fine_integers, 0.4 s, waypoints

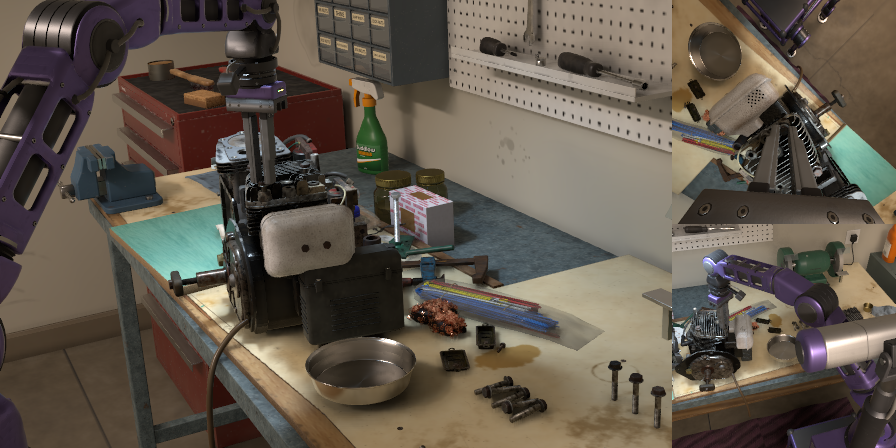R 504 359 253, -1 0 -100, -63 78 0, 12. Camera 34 -1009 663, 37 87 -32, 91 -41 -7
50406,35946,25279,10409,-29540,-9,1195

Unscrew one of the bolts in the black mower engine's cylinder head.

50423,36001,25249,22833,-21490,-177,3
